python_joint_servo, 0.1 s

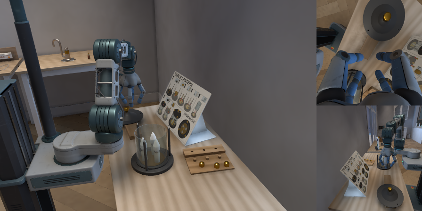R joints 10 -83 18 95 0 68 81, 337 346 202, 0 -1 -100, 99 -13 0, 54, tips 0 -35 158, 39 0 158, 0 38 158, -43 0 158. Torso joints 591. Base. Camera 307 -974 785, 12 90 -43, 99 -15 -5
arm.servo_j([0.180, -1.455, 0.317, 1.650, -0.005, 1.183, 1.410])
arm.gripper.move(0.054)
arm.move_thumb(0.000, -0.035, 0.158)
arm.move_index(0.039, 0.000, 0.158)
arm.move_middle(0.000, 0.038, 0.158)
arm.move_ring(-0.043, 0.000, 0.158)
torso.move(0.591)
base.move(0.000, 0.000, 0.000)

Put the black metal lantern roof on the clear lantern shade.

arm.servo_j([0.053, -1.390, 0.429, 1.523, 0.006, 1.186, 1.148])
arm.gripper.move(0.047)
arm.move_thumb(0.000, -0.033, 0.158)
arm.move_index(0.033, 0.000, 0.158)
arm.move_middle(0.000, 0.032, 0.158)
arm.move_ring(-0.036, 0.000, 0.158)
